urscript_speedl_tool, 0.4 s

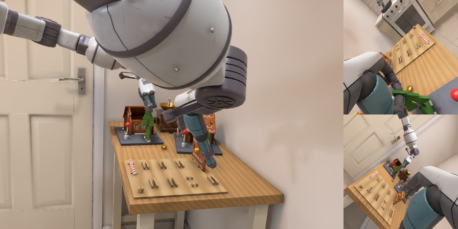R 71 221 716, 22 88 42, -37 -32 87, 119, tips 21 -14 152, 30 130 154, 6 130 155. L -80 337 1483, 23 97 -2, -33 9 94, 0, tips 24 -45 133, 28 -68 135, 9 -55 79. Base. Camera 480, 1 22 97, 100 -6 0

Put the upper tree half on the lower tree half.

speedl(in_tool([0.000, 0.000, 0.000, 0.00, 0.00, 0.00]), a=5) # right
rq_move(0) # right
set_thumb([0.000, 0.000, 0.000]) # right
set_index([0.000, 0.000, 0.000]) # right
set_middle([0.000, 0.000, 0.000]) # right
speedl(in_tool([0.016, 0.006, 0.074, 0.00, 0.00, 0.00]), a=5) # left
rq_move(255) # left
set_thumb([0.000, 0.000, 0.000]) # left
set_index([0.000, 0.000, 0.000]) # left
set_middle([0.000, 0.000, 0.000]) # left
set_base([0.000, 0.000, 0.000])
